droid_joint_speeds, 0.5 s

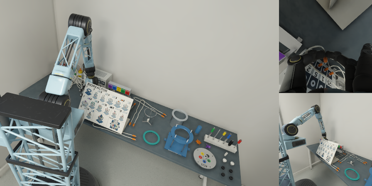R joints -2 49 1 111 151 -14 92, 698 4 890, 14 -10 -99, -47 87 -15, 0, tips 0 -13 159, 30 118 163, 0 9 161, -30 119 162. Torso joints 648. Base. Camera -588 -432 2015, 78 1 -62, 15 -97 17

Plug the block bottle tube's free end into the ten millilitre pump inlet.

[0.63, 0.10, 0.44, 0.02, 0.20, 0.25, 0.03, 1.00, 0.000, 0.000, 0.000, 0.000, 0.000, 0.000, 0.000, 0.000, 0.000, 0.000, 0.000, 0.000, 0.000, 0.000, 0.000, 0.000]
